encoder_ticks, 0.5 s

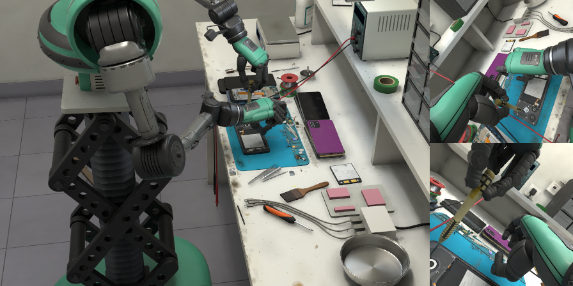R joints 14 19 -68 93 120 53 -89, 427 53 815, 60 12 -79, 77 16 62, 15, tips 17 26 106, 17 68 108, 7 44 74, -10 40 66, -21 39 59. L joints 29 64 -56 128 42 -51 27, 364 138 892, -5 -2 -100, -81 59 3, 6, tips 15 -36 124, 24 -57 125, 6 -58 125, -10 -42 60, -21 -40 54. Torso joints 342. Base. Camera 75 -1509 1888, 9 81 -58, 99 -12 -1
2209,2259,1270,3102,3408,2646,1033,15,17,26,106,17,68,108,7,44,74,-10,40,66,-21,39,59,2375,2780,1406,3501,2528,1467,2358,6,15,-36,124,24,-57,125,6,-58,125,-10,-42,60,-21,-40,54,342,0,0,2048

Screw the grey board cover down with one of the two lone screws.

2209,2259,1269,3100,3407,2646,1034,15,17,25,107,17,68,108,7,44,74,-10,40,66,-21,39,59,2266,2539,1443,3528,2084,964,2977,0,15,-39,123,23,-54,124,6,-57,124,-10,-41,61,-21,-40,54,343,0,0,2048
